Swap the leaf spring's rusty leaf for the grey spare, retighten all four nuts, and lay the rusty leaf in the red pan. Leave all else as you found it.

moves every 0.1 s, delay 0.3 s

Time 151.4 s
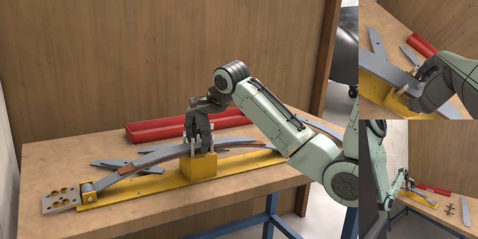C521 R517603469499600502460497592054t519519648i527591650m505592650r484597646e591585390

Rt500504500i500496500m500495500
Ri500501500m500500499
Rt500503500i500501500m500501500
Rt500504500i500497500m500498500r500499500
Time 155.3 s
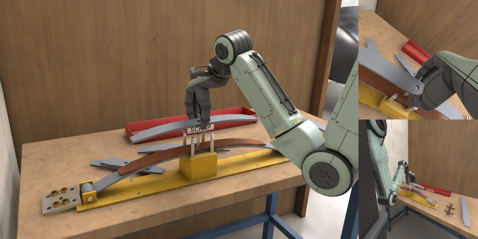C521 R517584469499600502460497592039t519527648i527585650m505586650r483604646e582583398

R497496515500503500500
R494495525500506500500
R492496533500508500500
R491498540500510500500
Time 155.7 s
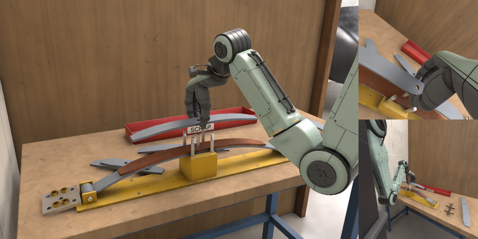C521 R516584472499600502462498592039t519527648i527585650m505586650r483604646e580583400

R490501542500511501500
R491509541500510501500
R492519538500509500500
R493528531501508500500
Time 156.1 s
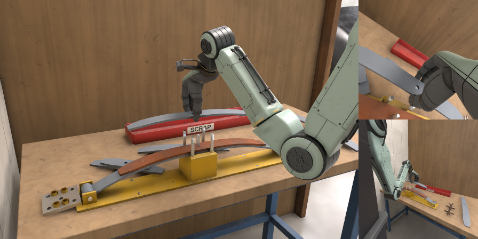C521 R512585489499600501476499597039t519527648i527585650m505586650r483604646e572579410

R494534524501506501500
R496537519501505501500
R496536517501505501500
R497532514501504501500
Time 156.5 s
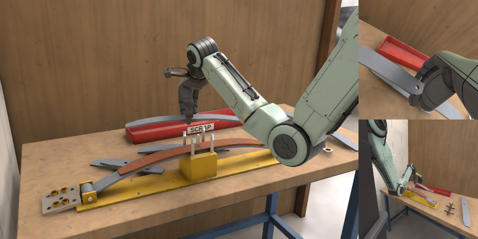C521 R508597504499600500487500599039t520528648i527585650m505586650r483604646e569576416

R498527511
R499524506501501500500
R499521502501501500500
R500515499
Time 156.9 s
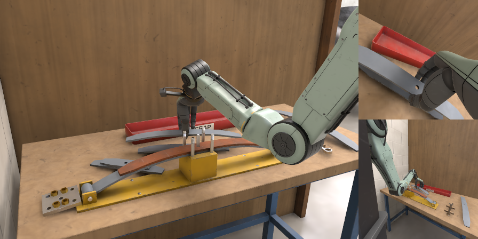C521 R507613511499600500492500600039t520528648i527585650m505586650r483604646e569576417

R500509498
R500505499
R500504500
R501501500
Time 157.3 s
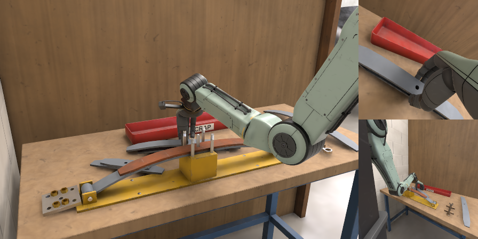C521 R506622511499600501493499600039t520528648i527585650m505586650r483604646e569576416

R501500499
hold
hold
R501502499t501515497i500491498m500495498
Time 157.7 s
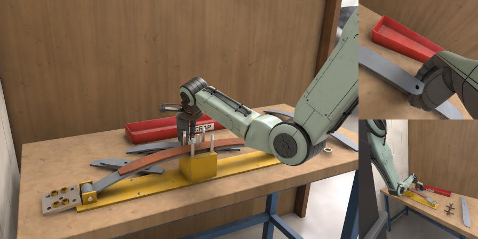C521 R506623511499600501493499600039t520528648i527585650m505586650r483604646e570576416

Rt500499500i500499500m500499500
Ri500501500m500501500r500501500
hold
R500502499t500500499i500501500m500501500r500502500
Rt500499500i500501500m500501500r500502500
Rt500495500i500505500m500505500r500505500
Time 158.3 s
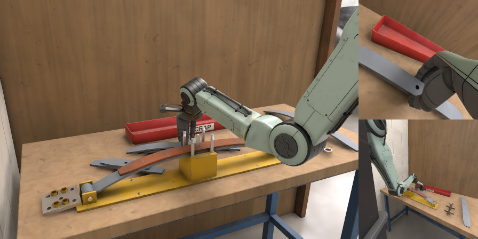C521 R507623511499600501493499600043t520525648i527587650m505587650r483605646e570576416

Rt500492501i500509500m500509500r500508500
Rt500490501i500511500m500511500r501511500
Rt500489500i500510500m500510500r501511500
Rt500492500
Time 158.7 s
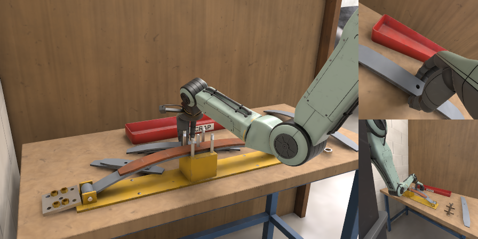C521 R507624511499600501493499600053t520521648i527593650m505593650r483610646e570577416

Rr500502499
hold
Rt500499500r500498500
Rr500498500
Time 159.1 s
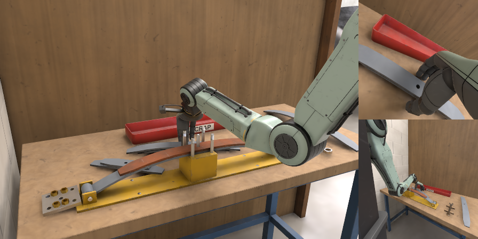C521 R507624511499600501493499600073t519510649i527602650m505602650r484620645e570577416

Rr500497500
R500496500r500497500
R500488500r500497500
R500483500r500497500
R500483500r500497500
R500488500r500497500
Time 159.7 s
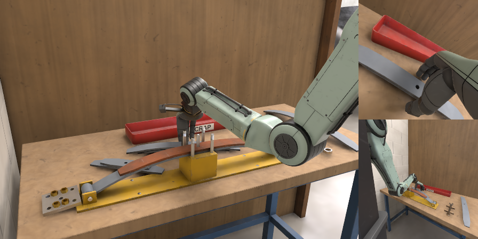C521 R507621511499600501493499600074t519510649i527602650m505602650r484616645e570576416

R500495500r500497500
R500499500
Rr500497500
hold
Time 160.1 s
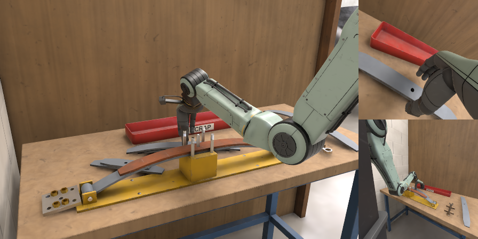C521 R507616511499600501493499600074t519510649i527602650m505602650r484612645e569576417

Rt500499500i500502500r500498500
Rt500495501i501507501m500504500r500491499
Rt500487501i502515501m501511501r500462488
Rt500482499i503515500m502518500r502443460
Rt500484497i503514498m503518499r503452442
Rt500490498m502512499r503478454
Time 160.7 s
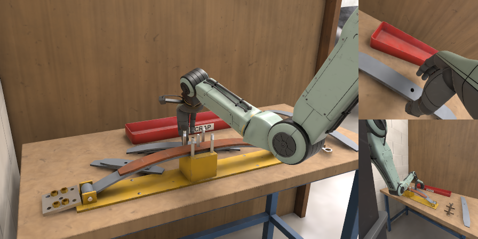C521 R507616511499600501493499600081t519506649i527608651m505605650r484604644e569576417

Ri501505499
Rr500499492
Rr500501494
Rr500501496
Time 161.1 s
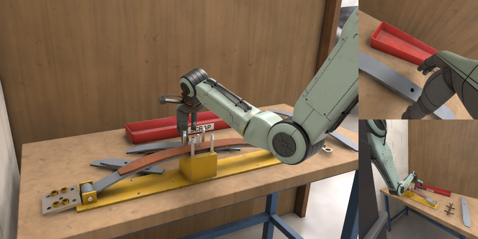C521 R507616511499600501493499600115t519487647i531624649m508625650r487548587e569576417

R501495499t500508501i500494501m500497500
R503487496500499500500t500511501i500491501m500493500
R507475491500497500500t500512501i500489500m500490500
R510464487500496500500t500510500i500490500m500490500
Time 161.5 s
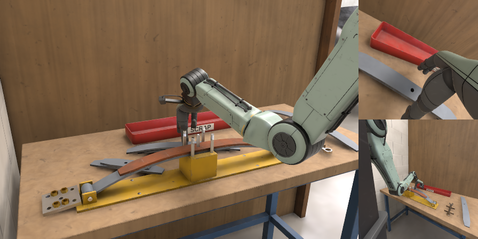C521 R507616511499600501493499600115t519487648i531625649m508625650r487549580e569576417

R511462487500497500500t500510500i500490500m500490500
R509468489500497500500t500510500i500490500m500489500
R506476492499497500500t500506500i500489500m500489500
R505483494t500505500i500496500m500489500
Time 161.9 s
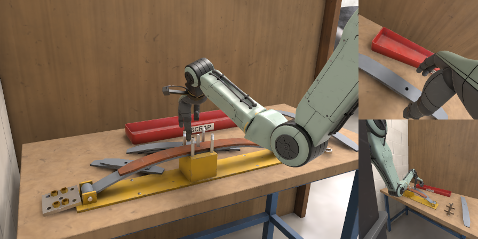C521 R510603507498600502489498599091t519502649i531611650m508614650r487549580e571577415

R504487496500499500500t500503500i500496500m500495500
R503489496500499500500t500503500i500497500m500496500
R503489496499499500500t500504500
R503488496500499500500t500505500m500496500r500500499
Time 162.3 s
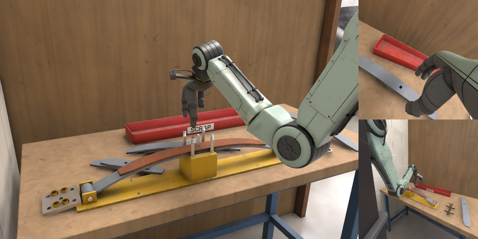C521 R513594503498600501486498599071t519510649i531601650m508600650r487549580e571577415

R504488496500499500500t500501500m500499500r499500500
R504488496500498500500t500501500r499500500
R504489496t500499500r500500501
R504489495499499500500r501500500
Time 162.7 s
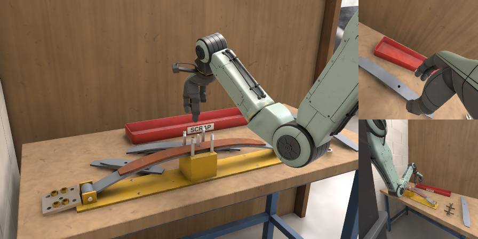C521 R514589502498600502484498599063t519515649i531598650m508597650r487549580e571577415

R506491492499498500500
R510495486500496500500
R518499476500493500500
R527499466500490500500
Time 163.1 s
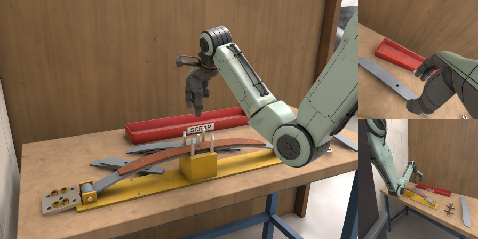C521 R516583499497600501482499598064t519515649i531598650m508597650r487549580e572577416

R531499462500489500500
R528500465499490500500
R521500473499492500500
R513500483499495500500
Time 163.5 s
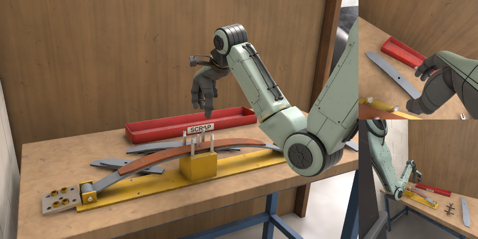C521 R525583488497600501470498595064t519514649i531598650m508597650r487549580e582582405

R506502492499497500500
R503507497
R501511499
R501513499
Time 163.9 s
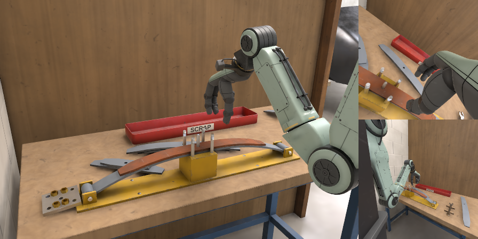C521 R534582477497600501460498592064t519514649i531598650m508597650r487549580e588584398

R500513500
R500513500
R500509500
R500504500
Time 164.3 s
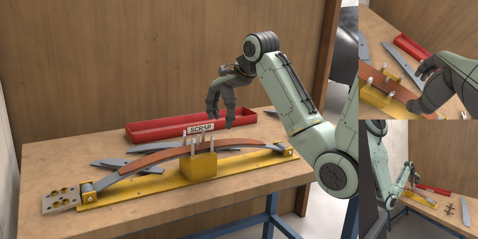C521 R534587477497600500460498592064t519514649i531598650m508597650r487549580e590585395

hold
hold
R500505500t500502500i500498500m500498500
R500511500t500505500i500495500m500495500
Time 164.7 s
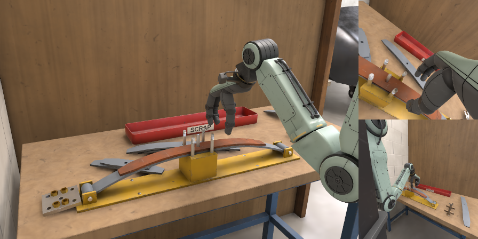C521 R534590477497600500460498592064t519514649i531598650m508597650r487549580e591585393

R500517499i500495500m500495500
R500520500t500505500i500495500m500495500
R500521500t500504500i500495500m500495500
R500521500t500504500i500495500m500495500
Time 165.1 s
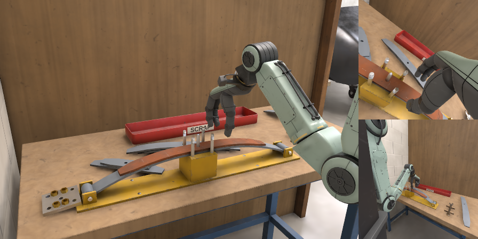C521 R534594477497600500460498592058t519517649i531594650m508594650r487549580e593585391

R500517500t500504500i500494500m500495500
R500512500t500504500i500494500m500495500
Rt500504500i500494500m500495500
R500502499t500505500i500499500m501500500
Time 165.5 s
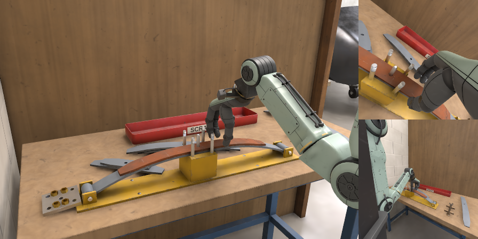C521 R534603477497600500460499592047t520522649i531588650m508588650r487549580e595585387

Rt500510498i499494498m500495498r500500499
Rt502521495i499489497m500489496r500500496
Rt503530491i498483495m499484494
Rr500500496
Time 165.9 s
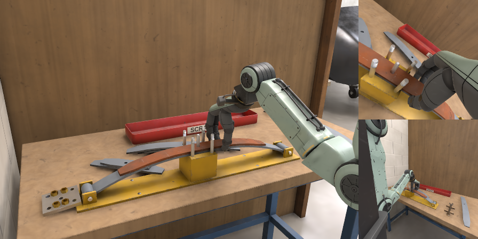C521 R534605477497600500460498592042t520525649i531586651m508586650r487549580e596585386

Ri498482496m499484495r500500497
Rr500500497
Rr500500497
Rr500501497
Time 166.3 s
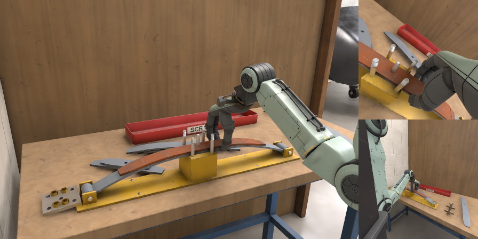C521 R534605477497600500460498592039t520527648i530585650m508585650r487549575e596585386

Rr500501497
R500497499500500499500r499501497
R500495499
R500493500501500498500r500501498
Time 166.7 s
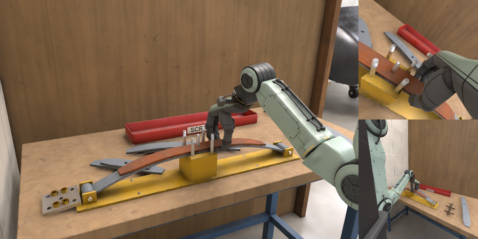C521 R534605477497600500460498592039t520527648i530585650m508585650r487549571e596585386

R500490499502500498500
R500487499502500498500r500502499
R500486500501500497500
R500485500501500496500
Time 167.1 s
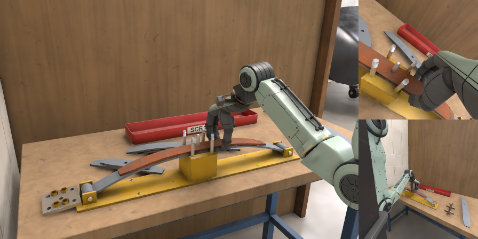C521 R534604477499600501460499592039t520527648i530584650m508585650r486550568e595585387

R499483500502500496500
R499478499502500495500
R499478499502500495500
R499480499502500495500
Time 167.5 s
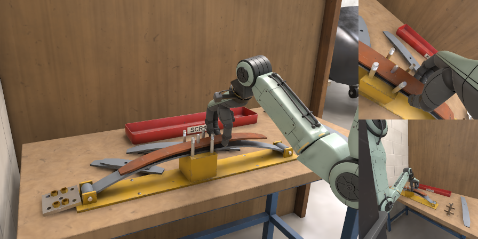C521 R534600477504600503460498591039t520526648i530584650m508584650r486552568e593585390

R499482499502500495500
R499484499502500496500
R499486499501500496500
R500489500501500497500
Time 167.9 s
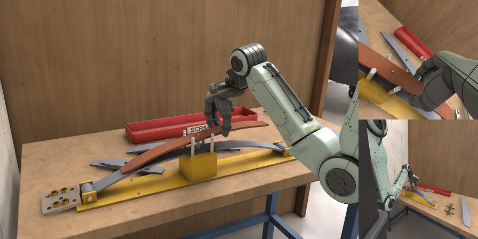C521 R534592477511599507459498591039t520526648i531584650m508584650r486552568e589585394

R500492500
R498496499
R497499498
R498502498
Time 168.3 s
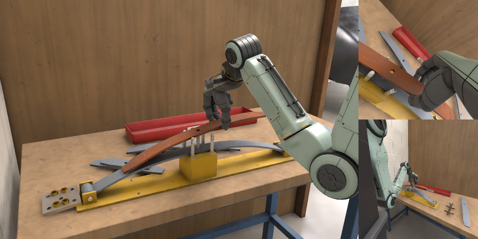C521 R533587477516598509459498591039t520526648i531584650m508584650r486552568e586584396

R500504499499500502500t501530492
R501504500
R501503500499500502500
hold
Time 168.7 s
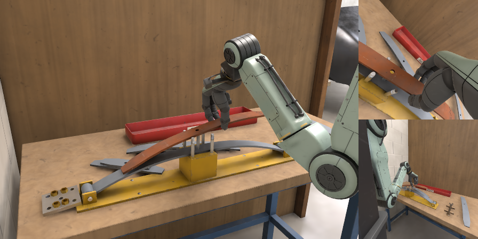C521 R532588476516598509459498591039t520526648i531584650m508584650r486552568e587584395

hold
hold
R500500499t500516497i499492498m500492498
Rt501500500i500499500m500499500
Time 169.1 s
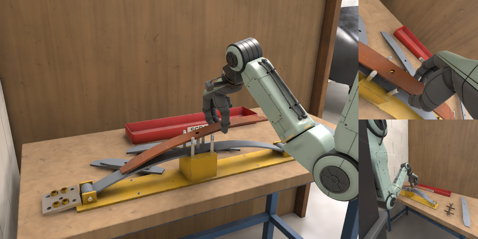C521 R533590476513599507459499591039t520526649i530584650m508584650r486552568e588584395

Rt500499500i500501500m500501500
hold
Rt500500499i500501500m500501500
Ri500501500
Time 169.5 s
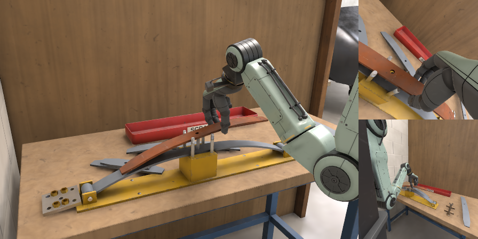C521 R533590476513599508459498591043t520523649i531586650m508585650r486552568e588584395

Rt500496500i500505500m500505500r500500501
Rt499493500i500509499m500509499r500498505
Rt499491500i500510499m500511499r500499506
Ri500507500r500499506
Rt500497500r500499506
Rr500498505
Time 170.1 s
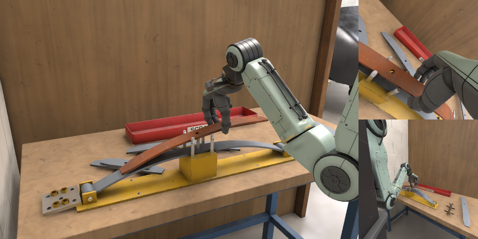C521 R533590476513599508459498591055t520519648i531593650m508592650r486551571e588584395

Rr500498504
hold
R499497500
R498490499
